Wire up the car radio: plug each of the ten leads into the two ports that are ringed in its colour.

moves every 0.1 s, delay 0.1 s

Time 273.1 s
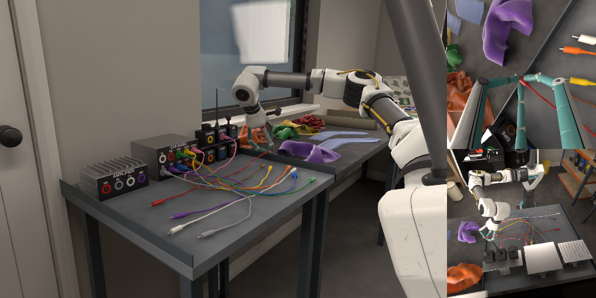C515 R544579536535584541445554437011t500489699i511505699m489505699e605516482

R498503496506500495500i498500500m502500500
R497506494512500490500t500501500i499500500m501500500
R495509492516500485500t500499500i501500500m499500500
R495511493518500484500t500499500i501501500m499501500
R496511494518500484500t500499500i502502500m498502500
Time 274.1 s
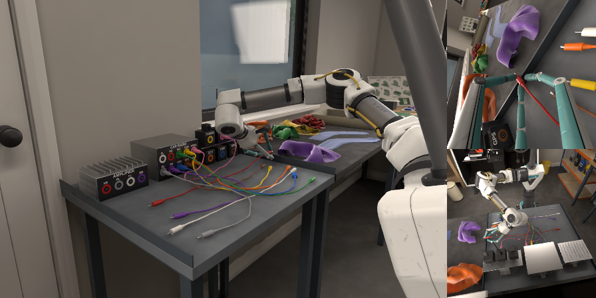C515 R543582535555554563464584459019t500482700i514506699m486507699e589516479

Ri496499501m504499501
Rt500501499
Rt500501500i495498500m505497500
Ri495497500m505497500
Rt500501500i495497500m505497500
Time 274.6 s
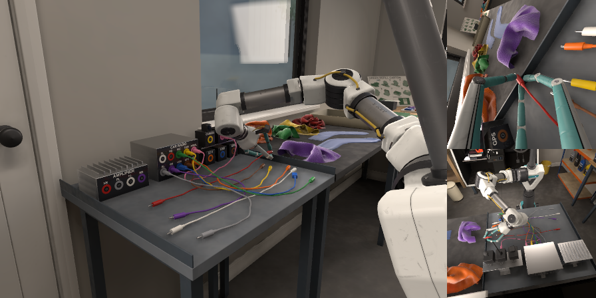C515 R543582535555554564464584459013t500481700i509505700m492505700e589516479

Ri495497500m506497500
Rt500504498i497498498m504498498
Rt500510497i493496496m507496496
Rt500511497i492495496m508495496
Rt500509498
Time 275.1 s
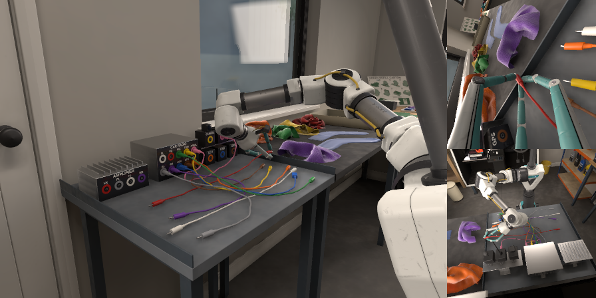C515 R543582535555554563464584459008t500481699i505503699m495503700e589516479

R500499498501500499500
R500499498503500497500
R499496497504500496500
R499493497504500496500e489498496
hold
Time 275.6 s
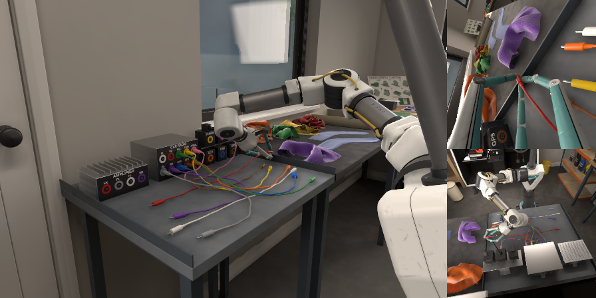C515 R543581535557550565467586462007t500482699i505503699m495503700e587515478

R500494498
Ri493494497m507494496
hold
hold
hold
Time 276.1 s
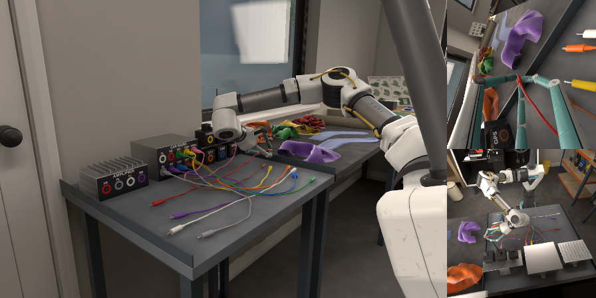C515 R543580535557549566468587463007t500482699i505503699m495503699e586514477

R495493492501492499500t500510497i491494496m509493496
R489486485502484499500t500514496i485490493m514490493
R482479476503478499500t500515495i484490492m515489492
R476476470503477499500
R472477467503477498500
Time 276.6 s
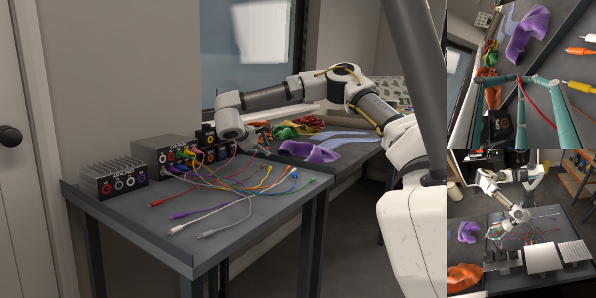C515 R539576531547547575475588461005t500483699i505502699m496502699e589510476

R469479466503477498500
R468480465503477499500e500483489
R467482465503477499500
R467484465504477499500
R466486465504477500500
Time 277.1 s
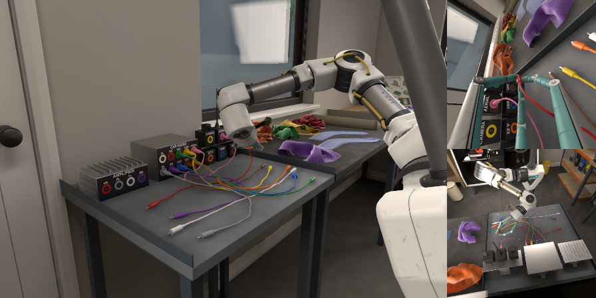C515 R524567518519542589491591459005t500483699i504502699m496502699e591502472

R466488465503477500500
R465489466503476500500
R465491466503476500500e504502503
R465492467503476501500e503506505
R465495467503477501500
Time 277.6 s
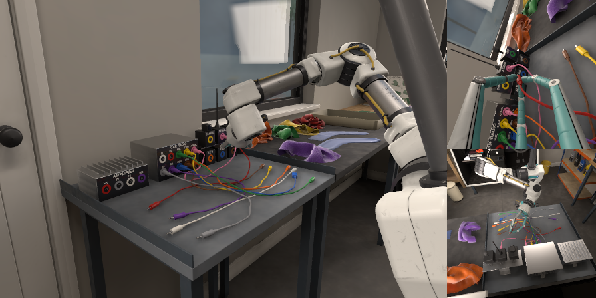C515 R507562504487537592505593463005t500483699i504502699m496502699e591498469

R464497468503477501500
R463499468503476502500e502514510
R462501470503476502500e503519514
R463504472503476502500e502519513
R462507474503476502500i486489493e500515509
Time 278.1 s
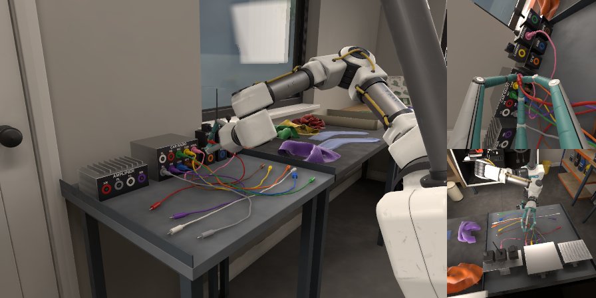C515 R487561489453533582516595472005t500483699i504502699m496502699e592503473

R463512477503476502500
R465518482503477503500
R471523491502484502500
R478523497501491501500i484491492m516491492
R486516500
